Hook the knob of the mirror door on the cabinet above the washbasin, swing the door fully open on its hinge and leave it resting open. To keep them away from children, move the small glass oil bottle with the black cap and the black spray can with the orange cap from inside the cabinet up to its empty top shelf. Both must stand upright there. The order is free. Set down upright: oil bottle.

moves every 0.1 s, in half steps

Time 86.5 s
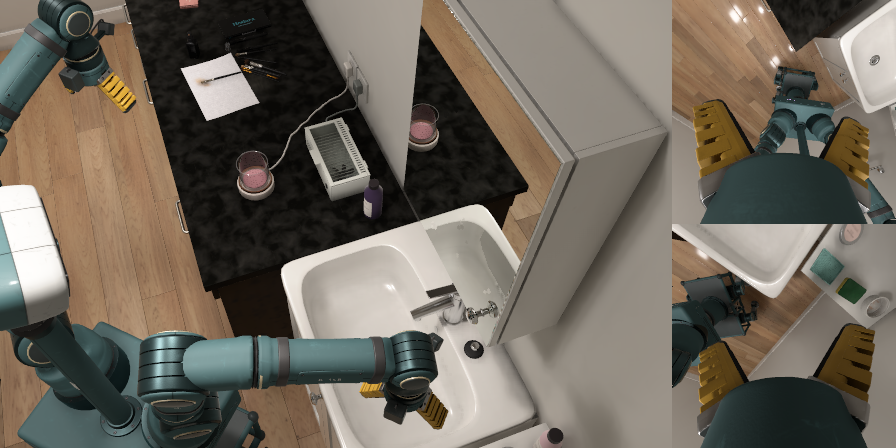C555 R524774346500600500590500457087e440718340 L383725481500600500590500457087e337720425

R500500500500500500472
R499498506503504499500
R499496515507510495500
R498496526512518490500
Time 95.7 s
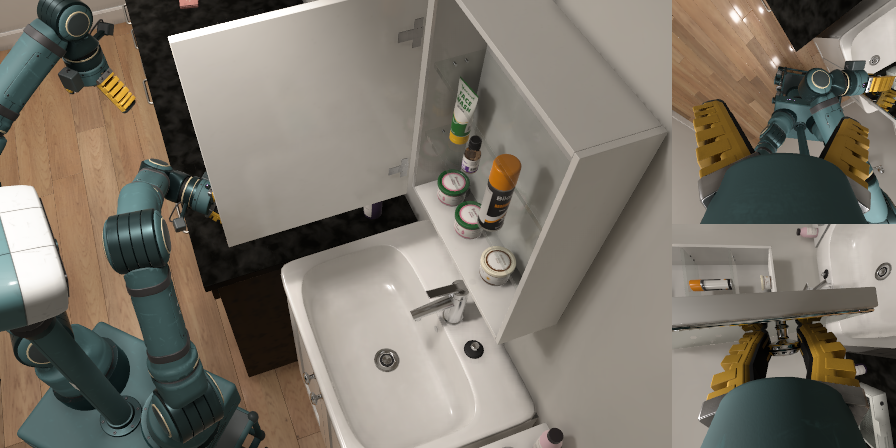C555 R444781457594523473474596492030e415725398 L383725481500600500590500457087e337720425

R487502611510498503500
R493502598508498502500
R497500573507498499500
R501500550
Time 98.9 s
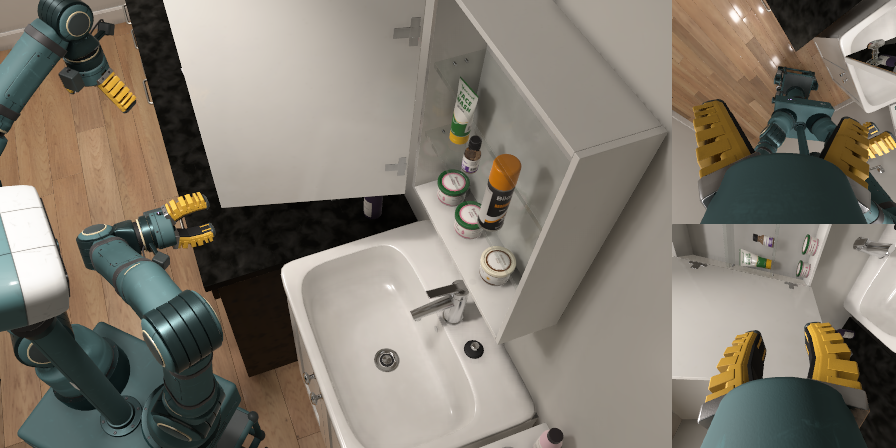C555 R435753429590510542507592461045e441717354 L384725481500600500590500457087e337720425

R572464420475472496500e674566415
R580462422473472495500e656586402
R588460424474474493500e629602385
R589462430472474492500e600614379
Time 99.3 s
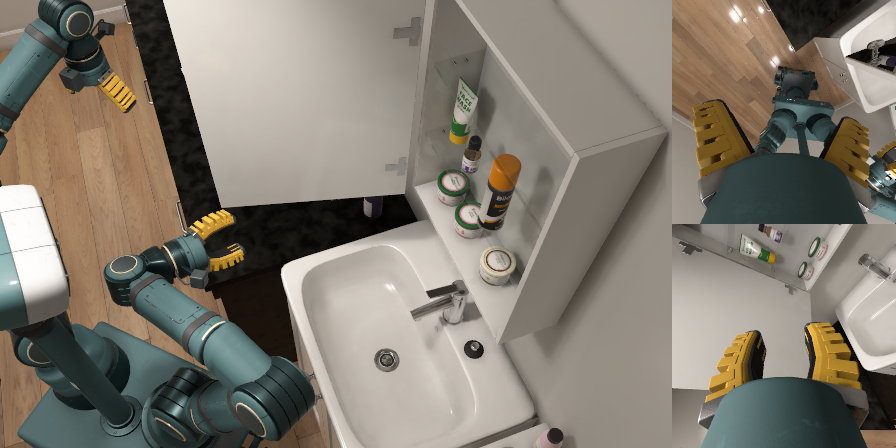C555 R451746413580517558520583448045e474733334 L384725481500600500590500457087e337720425

R594462437471476491500e584624388
R599464446472476490500e573624417
R605468456470476489500e566622440
R608474467471476487500e551608459
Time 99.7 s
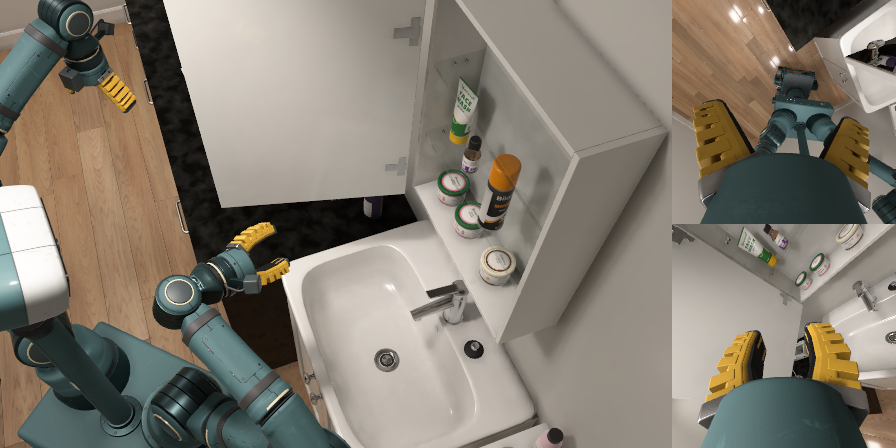C555 R472739403570524567536569437045e490758316 L384725481500600500590500457087e337720425

R610476481470478484500e538588475
R615476493471480482500e530570486
R616482507470482480500e522550496
R612486519473484479500e518534505
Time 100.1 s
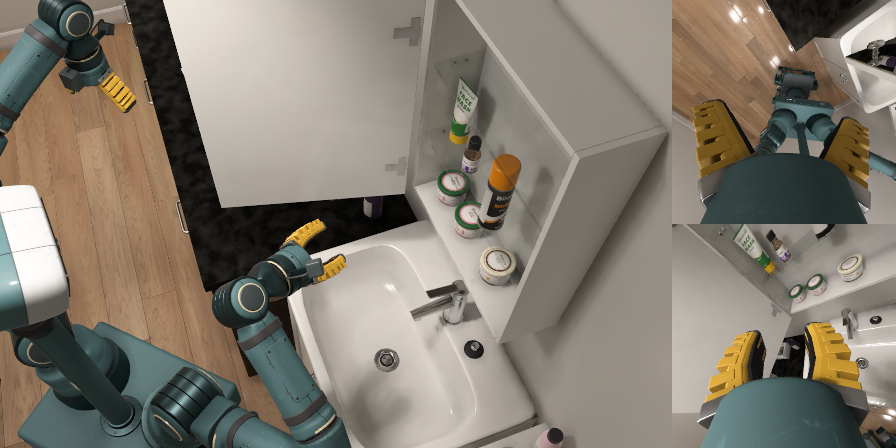C555 R495735402564530571552550431045e497774312 L384725481500600500590500457087e337720425

R610490531474488477500e518520514
R607494541476490476500e517510520
R605496553479490475500e516500526
R599498561482490475500e516496533
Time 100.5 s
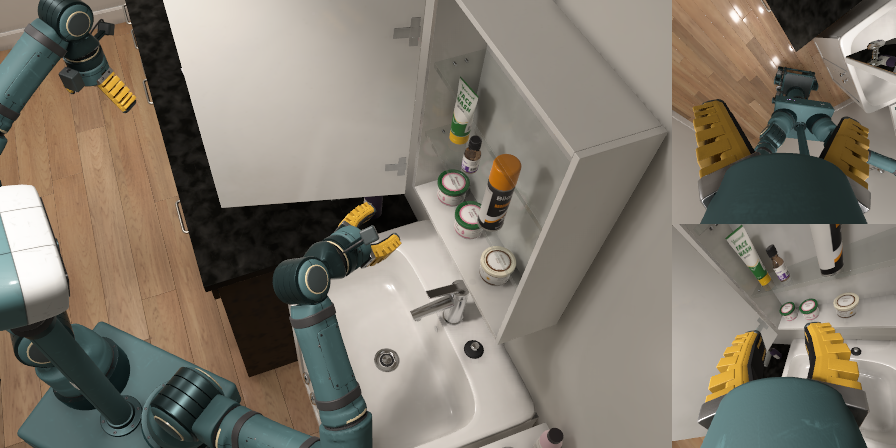C555 R517734411563532571564530429045e500777316 L384725481500600500590500457087e337720425

R595500568483492473500e517492541
R591502575484494474500e519490546
R582504580486496475500e519490551
R573506580488496476500e517488554
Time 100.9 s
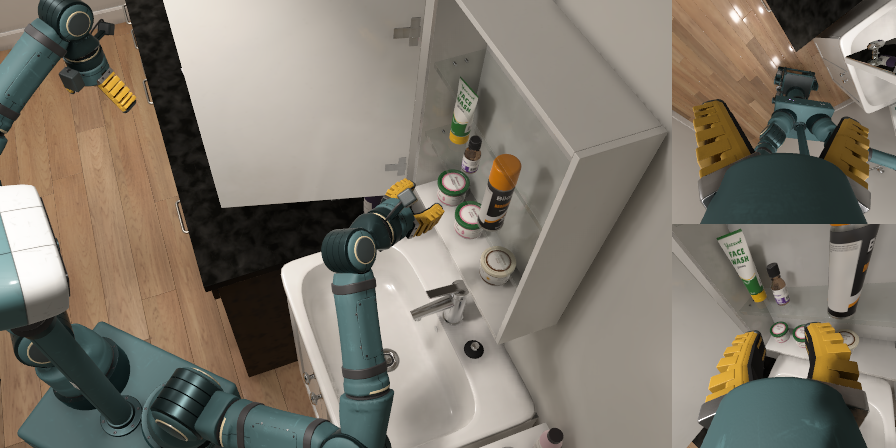C555 R536735426565528570571510430045e504775325 L384725481500600500590500457087e337720425

R557506568492496477500e512490545
R539502550495498484500e509492534
R521500529
R507498513500500496500
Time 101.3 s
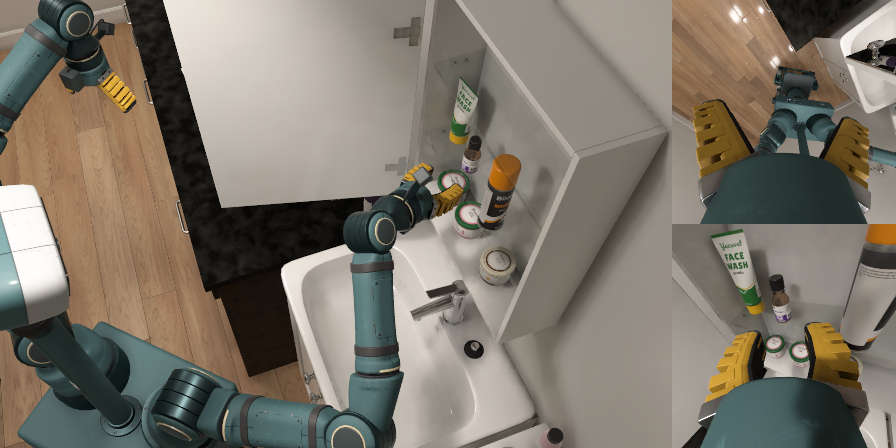C555 R544736435567525570572501431045e506774333 L384725481500600500590500457087e337720425

R500498504499500497500
hold
hold
R500500500
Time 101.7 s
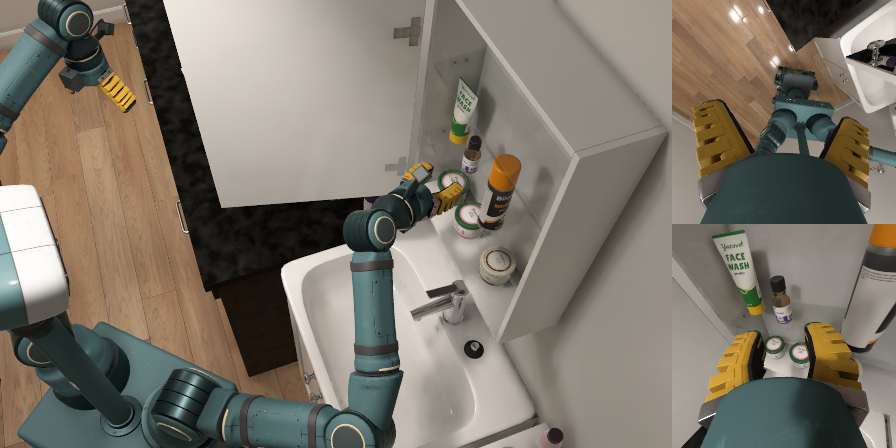C555 R543735435567524570572500431045e506773333 L383725481500600500590500457087e337720425

R502500501
R511504513
R524510527
R540516544e512506538
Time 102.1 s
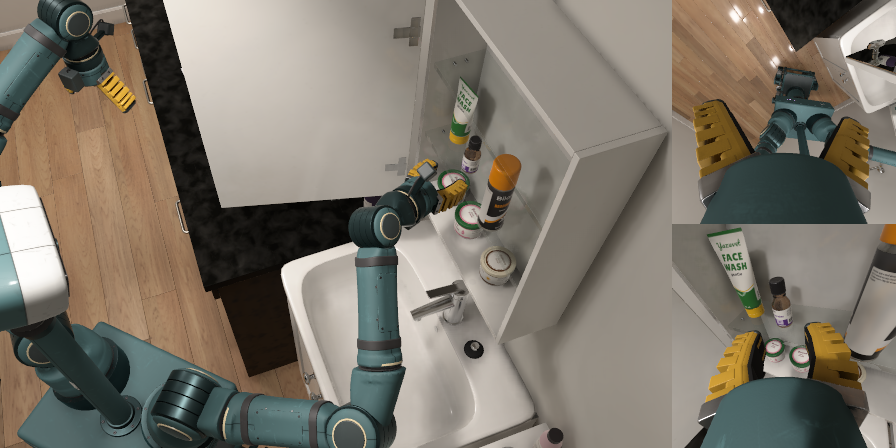C555 R547737439567524570572500431045e507773335 L383725481500600500590500457087e337720425

R549518553e515510549
R550520556e515510553
R547518552e512508549
R538514543
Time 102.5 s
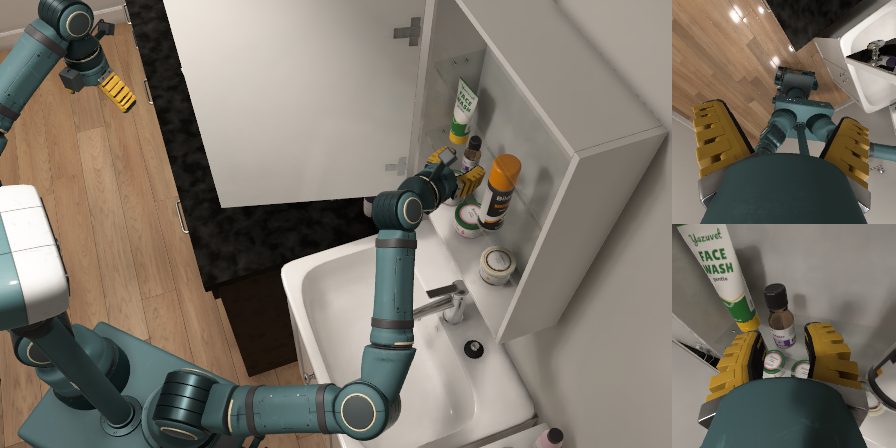C555 R557740450567525570572500431045e509775345 L383725481500600500590500457087e337720425

R531512535
R525510525
R521506520500500500460
R513504514500500500460
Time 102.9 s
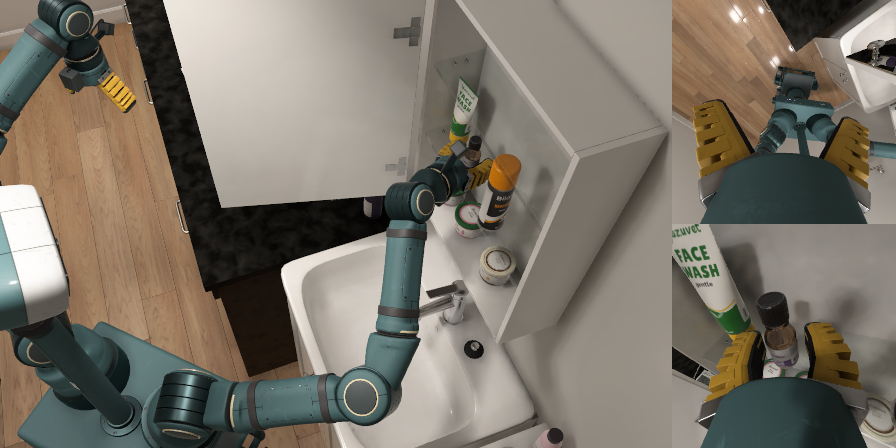C555 R562742455567525570572500431045e510775351 L383725481500600500590500457087e337720425

R505502507500500500460
hold
R500500500500500500461
hold
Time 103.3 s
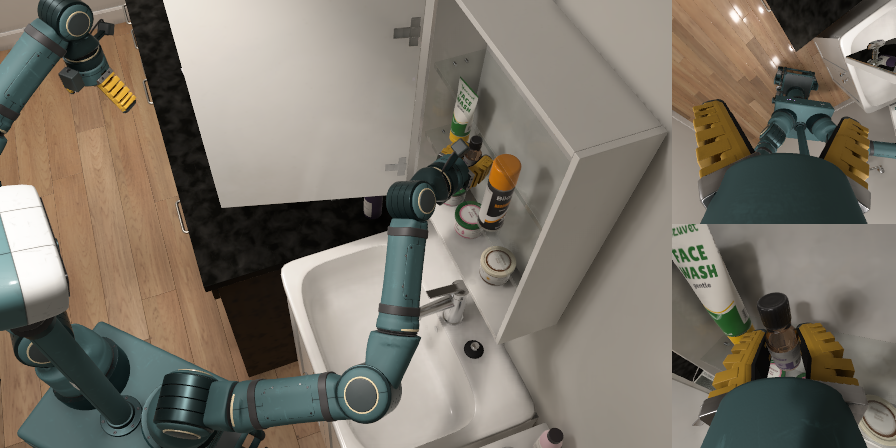C555 R562742455567525570572500431028e510775352 L383725481500600500590500457087e337720425

hold
hold
hold
R497490494
R488482485
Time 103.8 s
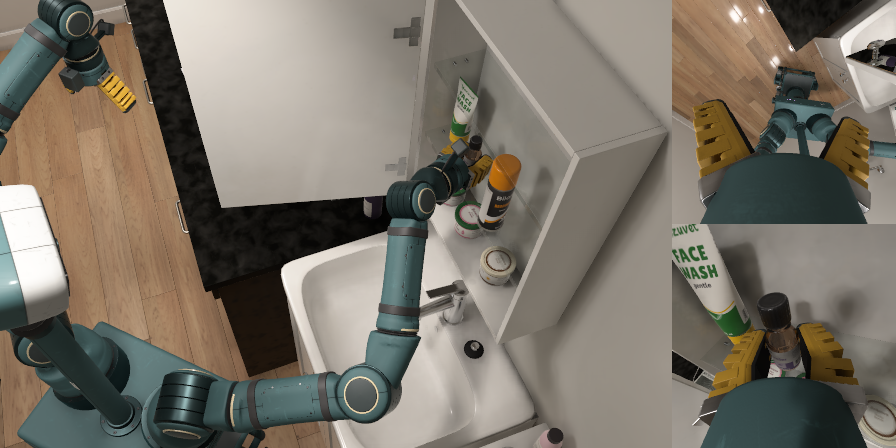C555 R562742455567525570572500431028e510775352 L383725481500600500590500457087e337720425

R468476467e494492472
R452476450
R441476437
R439470432e484486437
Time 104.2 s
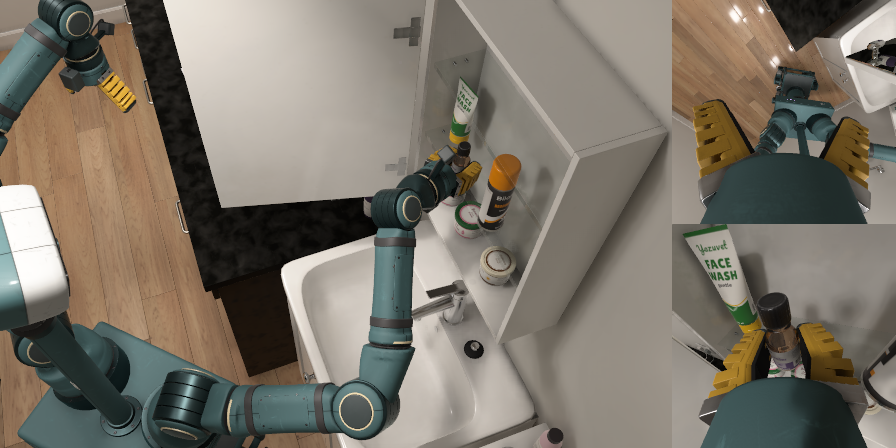C555 R554737446567524570572500431028e508773343 L384725481500600500590500457087e337720425

R448452432500506500500e481478451
R467430435500512500500e476462469
R487410443500516500500e470444489
R502398449500520500500e466434505
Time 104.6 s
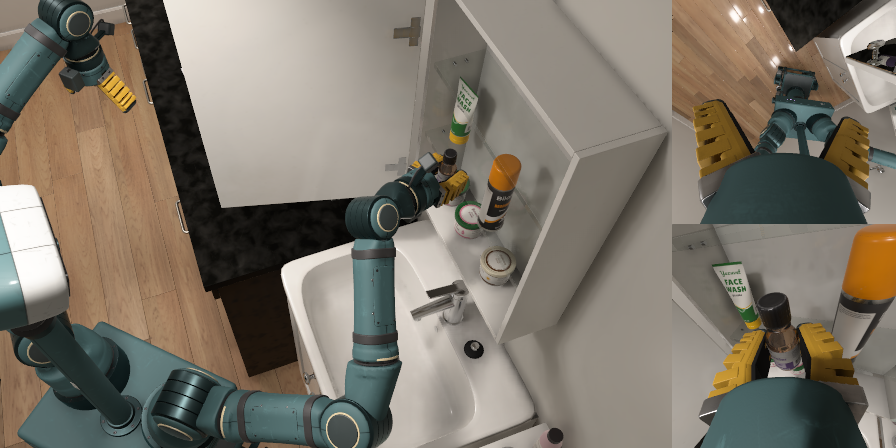C555 R546724433572524565567500426028e504766336 L383725481500600500590500457087e337720425

R513392455500522500500e463428519
R517394459500522500500e461430527
R519392460500522500500e457428534
R518400462501522498500e458434537
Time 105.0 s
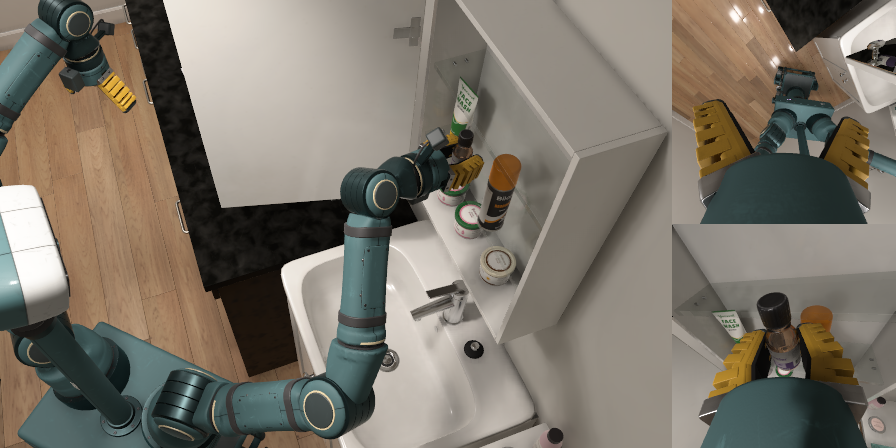C555 R549705425579525556557500418028e496752341 L383725481500600500590500457087e337720425

R514418469501518498500
R510444481501512498500
R508468489
R505486496500504500500
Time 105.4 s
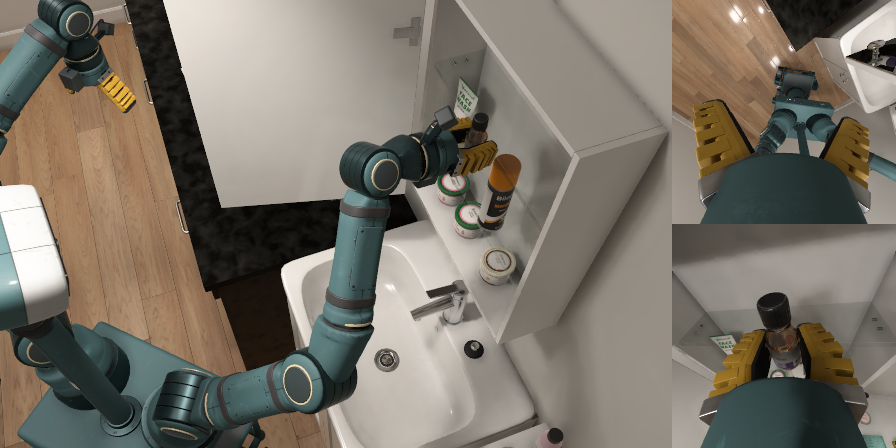C555 R552690419585524547548500412028e490743347 L383725481500600500590500457087e337720425

R501498498
hold
hold
hold
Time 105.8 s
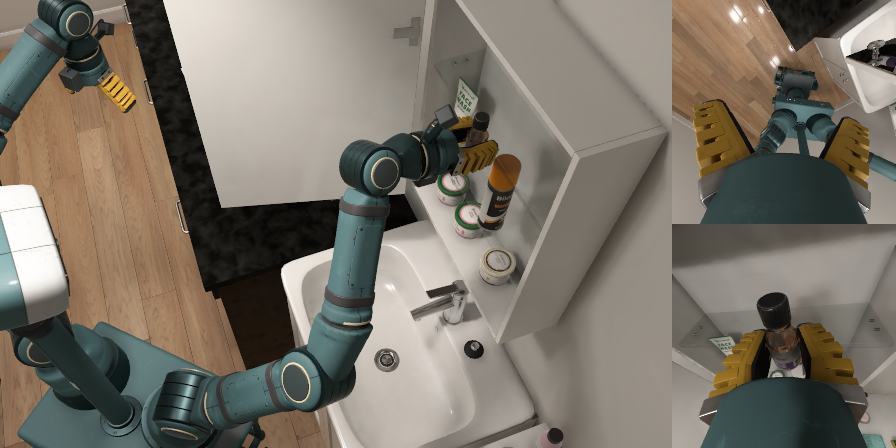C555 R552689419586524546547500412028e489743347 L383725481500600500590500457087e337720425

R518504509
R535508519
R553514528
R559518534
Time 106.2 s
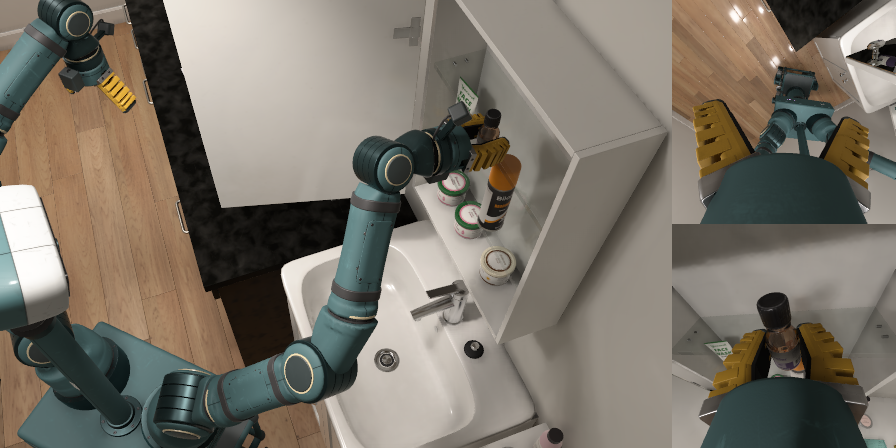C555 R558691422585525546547500412028e490743351 L383725481500600500590500457087e337720425

R559518534
R555516529
R544514523
R534512518
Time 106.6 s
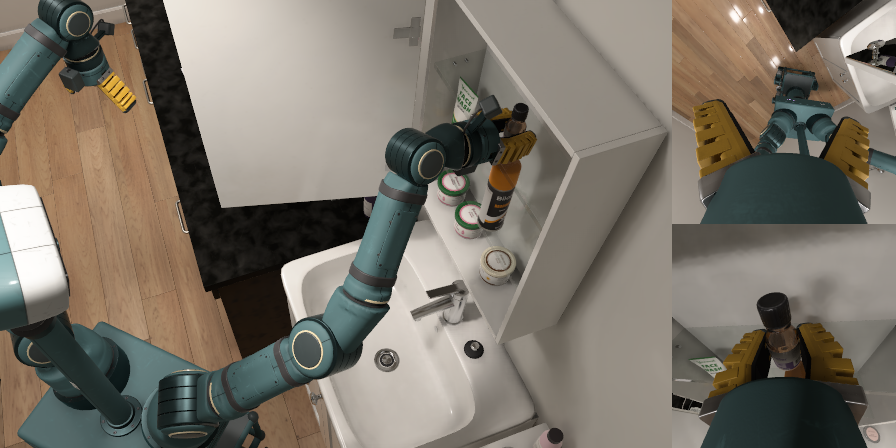C555 R569694428585525546547500412028e492745361 L383725481500600500590500457087e337720425

R518510509
R507510504500500500526
R500508500
R500506500
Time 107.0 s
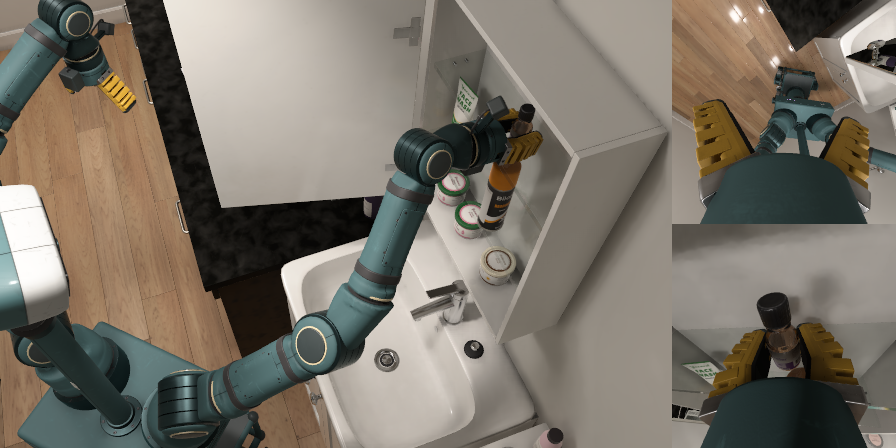C555 R572696430585524546547500412028e493746363 L383725481500600500590500457087e337720425

hold
hold
hold
hold
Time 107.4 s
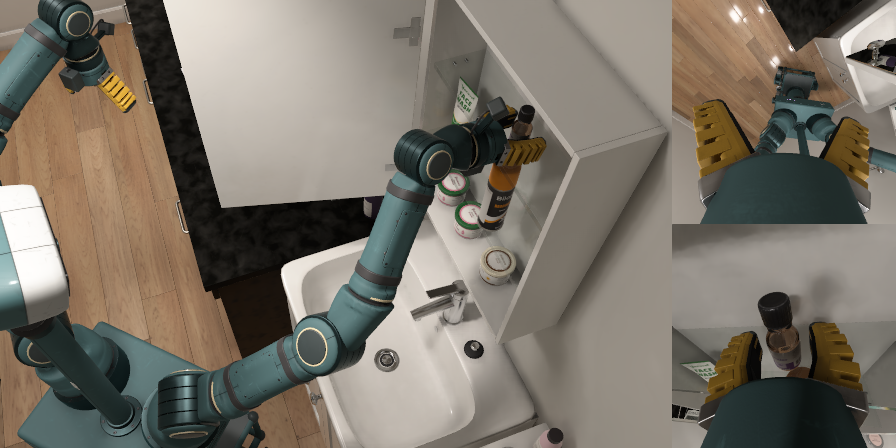C555 R572697430585524546547500412052e494747362 L383725481500600500590500457087e337720425

hold
hold
hold
hold
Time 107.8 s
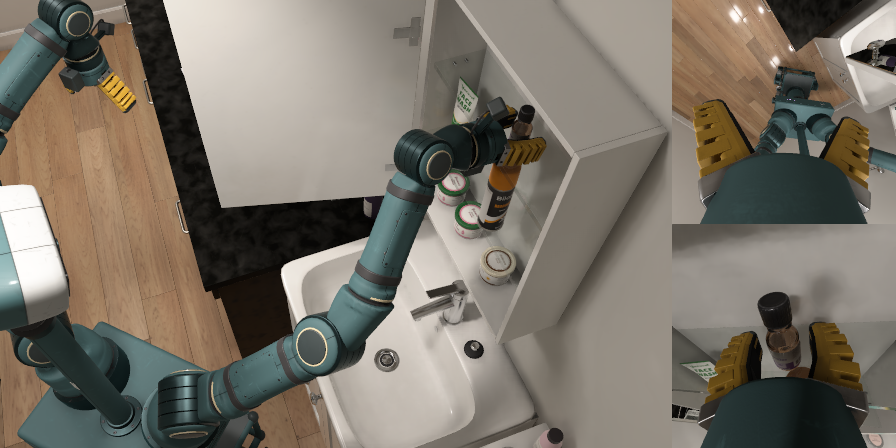C555 R572697430585525546547500412052e494747362 L383725481500600500590500457087e337720425

R481494490
R459486478
R436478464
R425478458501500498509
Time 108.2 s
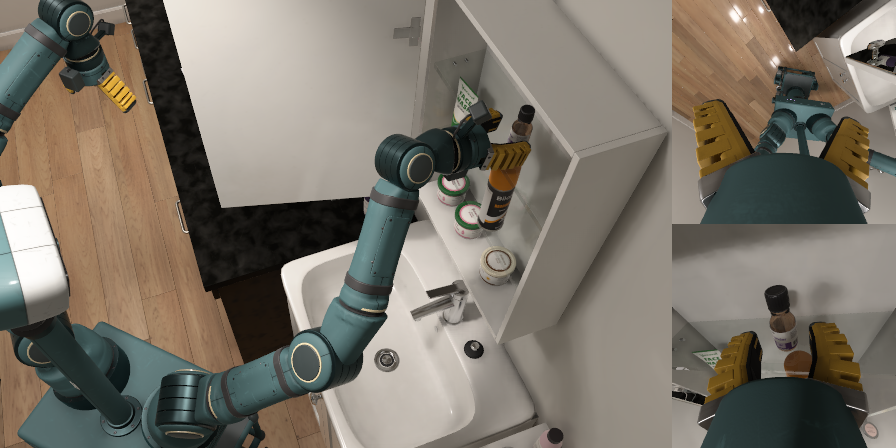C555 R562694425586524546547500412052e492745355 L383725481500600500590500457087e337720425

R422494459502504496500e490498425
R427518463502510492500e495510420
R455558478505518487500e505526426
R485592494508524481500e513536437
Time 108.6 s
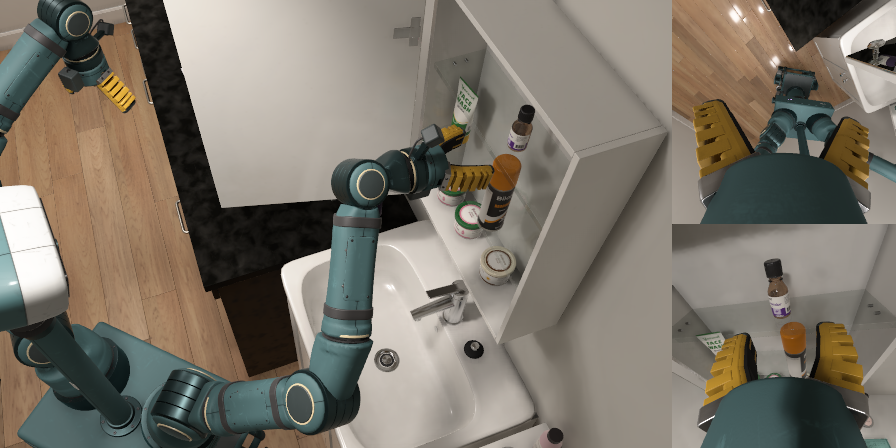C555 R550700419591516538539499408062e491747339 L383725481500600500590500457087e337720425

R504610505509526480500e518538453
R508610506507526479500e514530469
R504586505507522483500e511520483
R503558504504516488500e507512495
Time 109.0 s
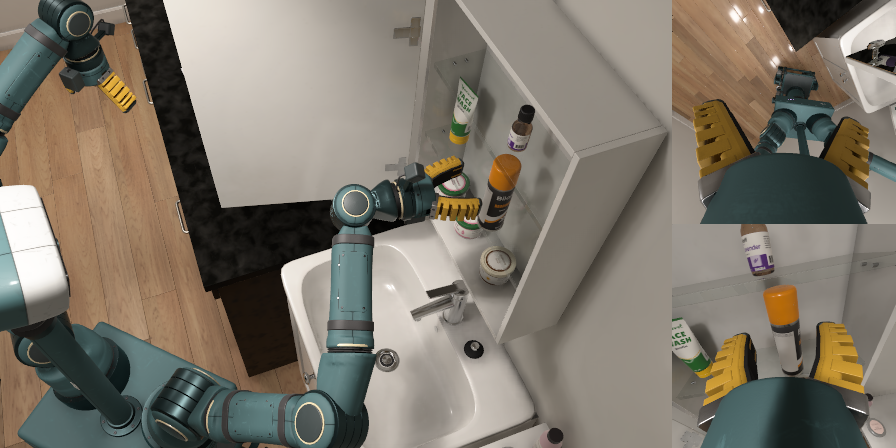C555 R551720420597502523523500403062e494753332 L383725481500600500590500457087e337720425

R501534503503508495500
R501516503501504498500
R500504500
hold
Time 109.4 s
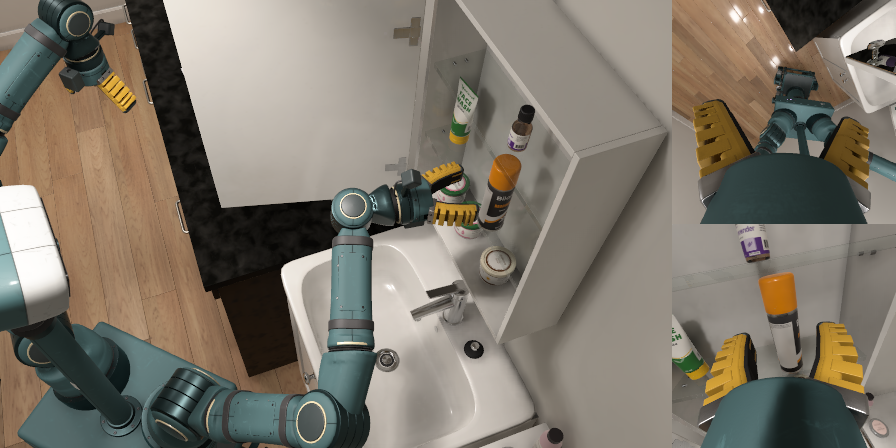C555 R551723420598500520520500402062e495754332 L383725481500600500590500457087e337720425

R500500500
hold
hold
hold
R516500504
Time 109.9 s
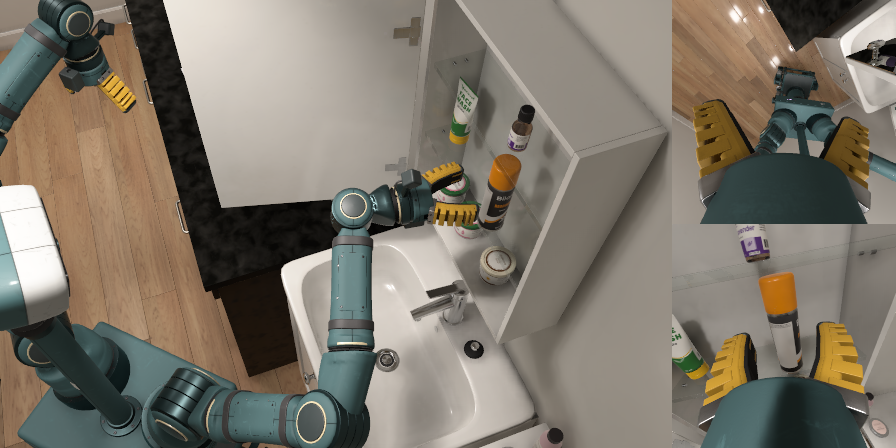C555 R551723420598500520520500402062e495754332 L383725481500600500590500457087e337720425

R535500507
R551500511
R557500512e514508521
R549500510e514510521
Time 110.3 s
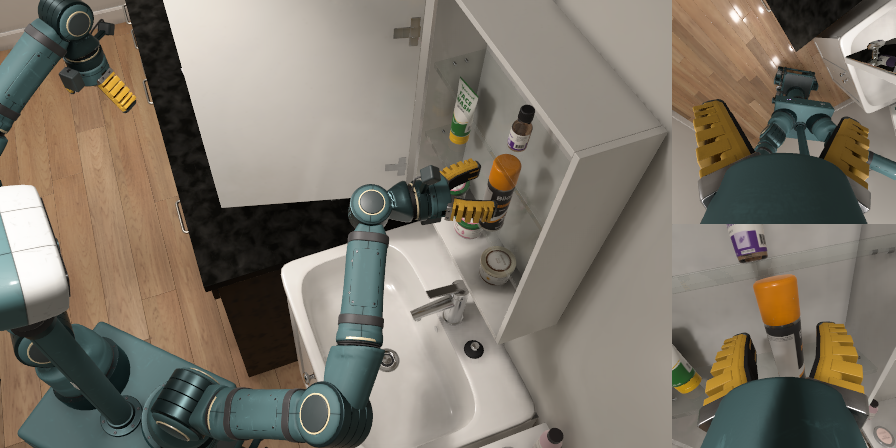C555 R560723422598500520520500402062e496754335 L383725481500600500590500457087e337720425

R541500508e511510517
R531500505e509508514
R527500505500500500460
R516500504500500500460
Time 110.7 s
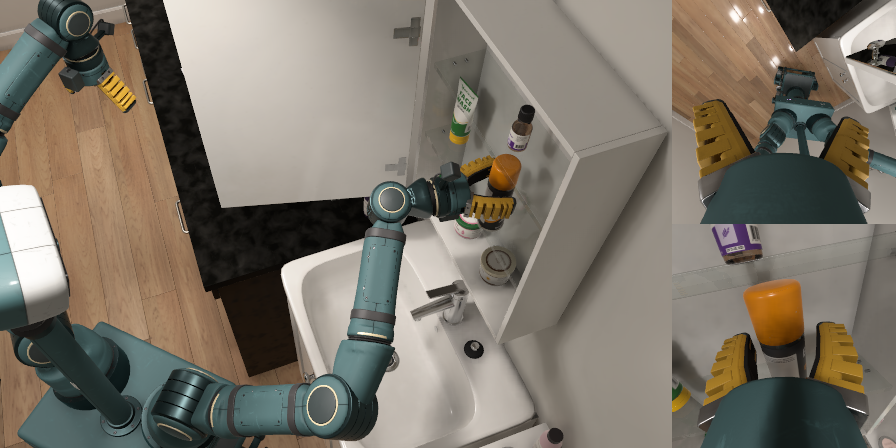C555 R568723423598500520520500402062e498756339 L383725481500600500590500457087e337720425

R508500502500500500460
hold
R501500498500500500460
R500500500500500500490
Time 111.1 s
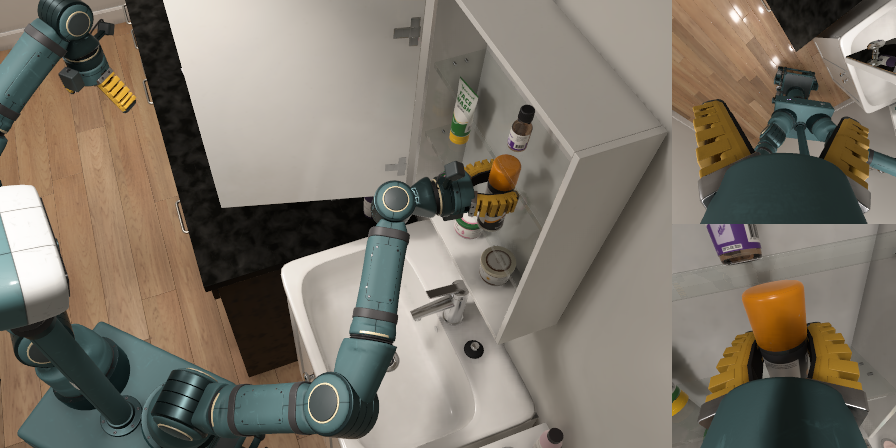C555 R569723424598500520520500402045e498756339 L383725481500600500590500457087e337720425

R500500500500500500490
R500500500500500500490
hold
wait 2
R484498496
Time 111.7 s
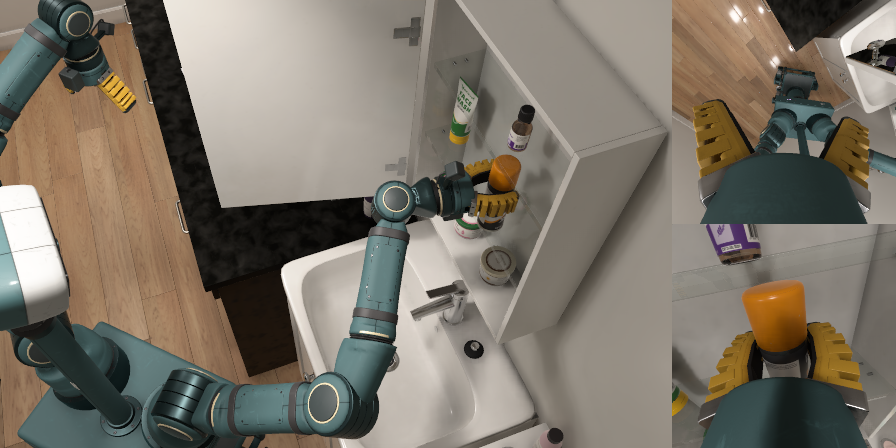C555 R569723424598500520520500402045e498756339 L383725481500600500590500457087e337720425

R465496493
R443496488
R432494487e485492472
R431490484
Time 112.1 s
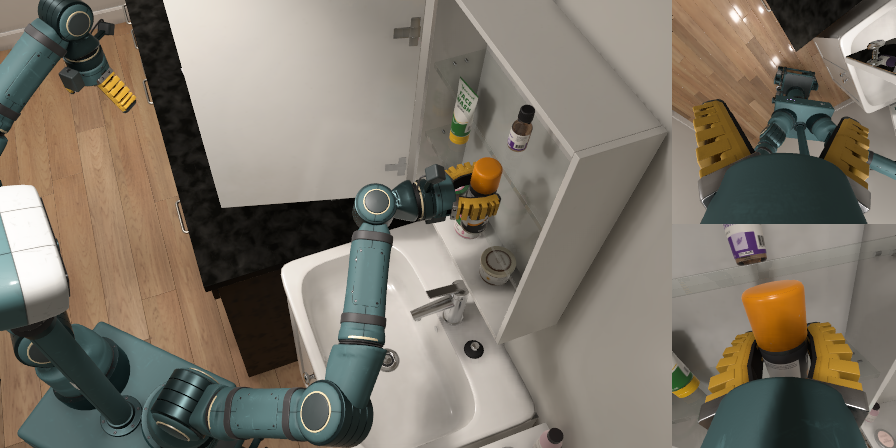C555 R559723422598500520520500402045e496754335 L383725481500600500590500457087e337720425

R442480481500498500500
R468452472500496500500
R491424466500494500500e487490486
R507406461500492500500e490490497
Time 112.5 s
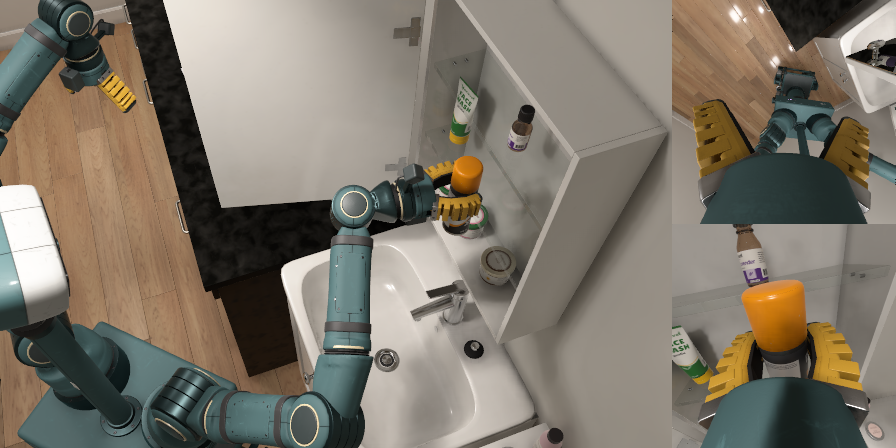C555 R551713416597500523523500403045e492752330 L383725481500600500590500457087e337720425

R516404461500492500500e491488504
R522400459500492500500e488480510
R520398458501492498500e487476516
R517400459501492498500e484474521
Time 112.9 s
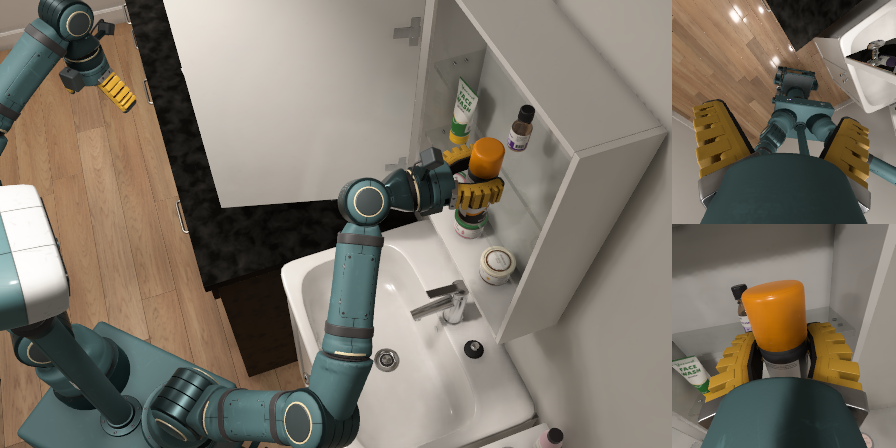C555 R555693408596501529529500404045e490748332 L384725481500600500590500457087e337720425

R517410464501494498500e483472527
R514426473500494500500e485474528
R510450481e489482521
R504472488
